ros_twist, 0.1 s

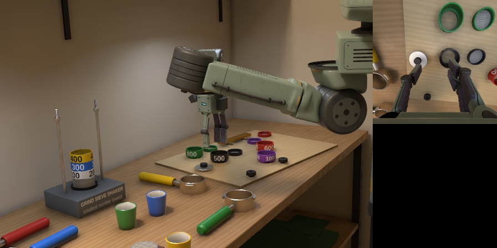R 577 -257 89, 0 1 -100, -44 -90 -1, 61. Base. Camera 278 1260 509, 24 -94 -23, -97 -23 -5

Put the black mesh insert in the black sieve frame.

twist: {linear: {x: -0.094, y: -0.221, z: -0.038}, angular: {x: 0.00, y: 0.00, z: 0.00}}
gripper: {position: 0.061}
cmd_vel: {linear: {x: 0.000, y: 0.000}, angular: {z: 0.00}}
